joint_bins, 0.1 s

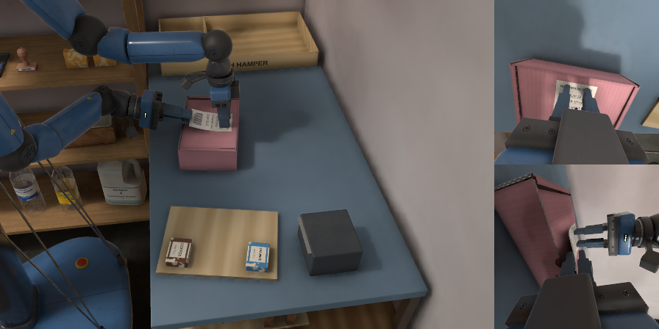R joints -54 4 77 -81 -69 6, 505 24 95, 94 -26 -20, 20 -6 98, 10. L joints -22 33 64 -1 -93 7, 604 2 86, 7 -2 -100, -27 -96 0, 26. Torso joints 804. Base. Camera 388 -1003 902, 19 69 -69, 97 -25 2

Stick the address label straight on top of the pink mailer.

126 113 149 136 132 121 136 128 128 128 128 128 128 70 128 128 128 128
